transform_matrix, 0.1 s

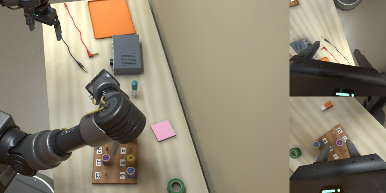R 244 -428 119, -42 -2 -91, -4 100 -1, 52. L 527 -27 258, 0 0 -100, 0 100 0, 110. Camera -275 -755 1290, 54 21 -81, 40 -91 4
right matrix: -0.908 -0.042 -0.417 0.244 -0.035 0.999 -0.024 -0.428 0.417 -0.007 -0.909 0.119; gripper: 0.052
left matrix: -1.000 0.000 0.000 0.527 0.000 1.000 0.000 -0.027 0.000 0.000 -1.000 0.258; gripper: 0.110

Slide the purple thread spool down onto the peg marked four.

right matrix: -0.871 -0.051 -0.488 0.237 -0.045 0.999 -0.024 -0.425 0.489 0.001 -0.872 0.092
left matrix: -1.000 0.000 0.000 0.527 0.000 1.000 0.000 -0.027 0.000 0.000 -1.000 0.257
